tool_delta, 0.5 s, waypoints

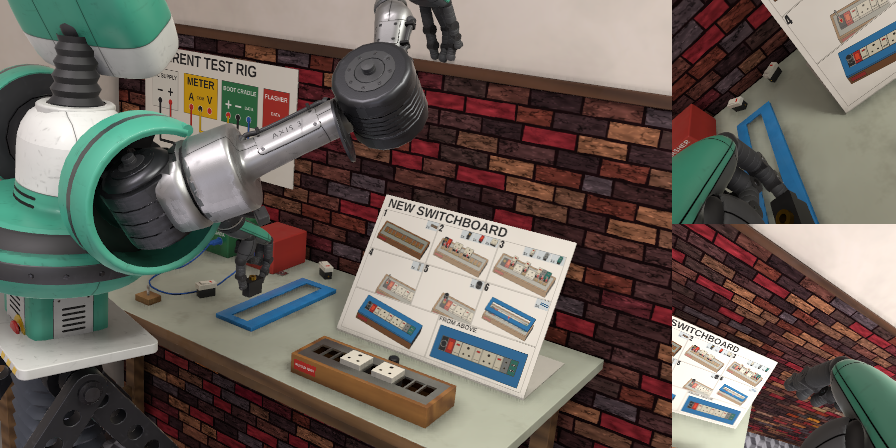R 121 137 1284, 0 100 0, 80 0 60, 96, tips 15 -12 123, 21 106 124, 4 106 125, -13 107 122, -28 104 102. L -122 614 1518, 0 100 0, -58 0 -81, 25, tips 14 -17 124, 14 -71 125, 7 -45 63, -10 -43 56, -22 -42 51. Base. Camera 744, 2 31 95, 100 -6 0

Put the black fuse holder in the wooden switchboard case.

R500500500500500500500 L659504516500501501485t501481496i503519495m500500500r500500500l501500501 B500500500
